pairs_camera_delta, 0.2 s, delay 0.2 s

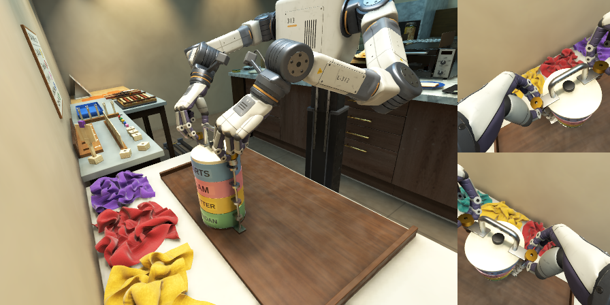R -84 -54 683, 27 94 22, -78 34 -52, 19, tips 14 30 124, 24 64 126, 6 64 125, -10 40 62, -21 40 56. L 9 -2 551, -2 77 64, 88 -29 38, 19, tips 14 -30 124, 24 -65 126, 7 -64 125, -10 -40 62, -21 -39 56. Base. Camera 488, -10 -90 -43

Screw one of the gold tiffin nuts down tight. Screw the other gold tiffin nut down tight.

R: position x=+1 y=-1 z=-1 rotation rx=+3.7 ry=+31.2 rz=+15.7 grip=-15 thumb thumb_x=+3 thumb_y=+14 thumb_z=-4 index index_x=-2 index_y=-10 index_z=-3 middle middle_x=+0 middle_y=-5 middle_z=-2 ring ring_x=+0 ring_y=+0 ring_z=-4 little little_x=+0 little_y=+0 little_z=-2 | L: position x=-2 y=+0 z=+0 rotation rx=+4.4 ry=+36.8 rz=+18.4 grip=-15 thumb thumb_x=+2 thumb_y=-14 thumb_z=-4 index index_x=-2 index_y=+12 index_z=-4 middle middle_x=+0 middle_y=+7 middle_z=-3 ring ring_x=+0 ring_y=-1 ring_z=-4 little little_x=+0 little_y=-1 little_z=-3 | base forward=+0 left=+0 turn_left=+0.0
